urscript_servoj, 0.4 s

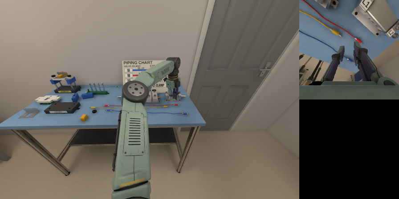R joints 5 111 101 52 59 92 -76, 771 -364 86, -8 -12 -99, 35 -93 8, 26. Torso joints 590. Base. Camera 241 -25 488, 79 -24 -57, -29 -96 0
servoj([0.0794, 1.9422, 1.7551, 0.8991, 1.0372, 1.6128, -1.3210])
rq_move(199)
set_torso([0.590])
set_base([0.000, 0.000, 0.0000])

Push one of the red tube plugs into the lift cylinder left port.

servoj([0.1344, 1.9511, 1.8280, 0.8436, 1.0218, 1.5812, -1.8246])
